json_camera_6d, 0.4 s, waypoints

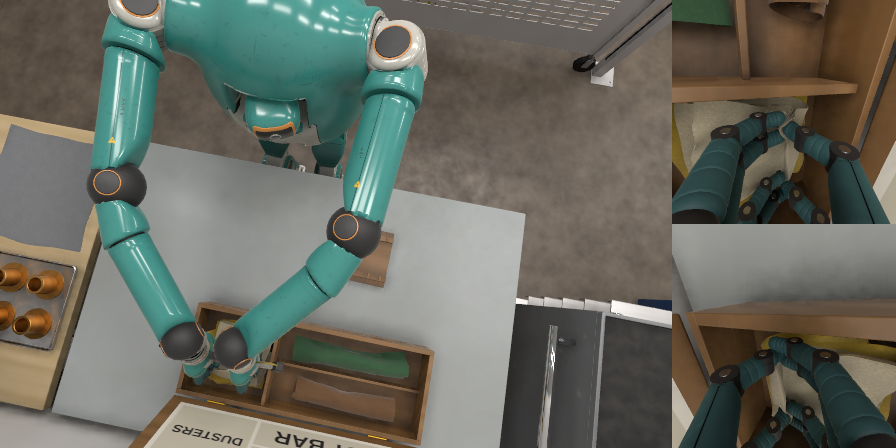R -293 329 877, -7 51 86, 19 -83 52, 0, tips 0 -7 144, 12 -8 142, -12 3 146. L -200 345 871, -8 52 85, -19 83 -53, 0, tips 0 7 142, 12 -7 144, -12 -6 144. Base. Camera 1804, 0 -17 -99
{"right": {"position": [-0.293, 0.329, 0.877], "rotation": [-0.979, -0.198, 0.041, 0.191, -0.835, 0.516], "gripper": 0.000, "thumb": [0.000, -0.007, 0.144], "index": [0.012, -0.008, 0.142], "middle": [-0.012, 0.003, 0.146]}, "left": {"position": [-0.200, 0.345, 0.871], "rotation": [0.979, 0.203, -0.035, -0.190, 0.828, -0.528], "gripper": 0.000, "thumb": [0.000, 0.007, 0.142], "index": [0.012, -0.007, 0.144], "middle": [-0.012, -0.006, 0.144]}, "base": [0.000, 0.000, 0.000]}

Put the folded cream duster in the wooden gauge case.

{"right": {"position": [-0.294, 0.331, 0.874], "rotation": [-0.979, -0.199, 0.040, 0.191, -0.835, 0.516], "gripper": 0.000, "thumb": [0.000, -0.014, 0.145], "index": [0.012, 0.010, 0.145], "middle": [-0.012, 0.013, 0.146]}, "left": {"position": [-0.200, 0.346, 0.868], "rotation": [0.979, 0.202, -0.035, -0.190, 0.828, -0.527], "gripper": 0.002, "thumb": [0.000, 0.014, 0.144], "index": [0.012, -0.014, 0.146], "middle": [-0.012, -0.014, 0.146]}, "base": [0.000, 0.000, 0.000]}
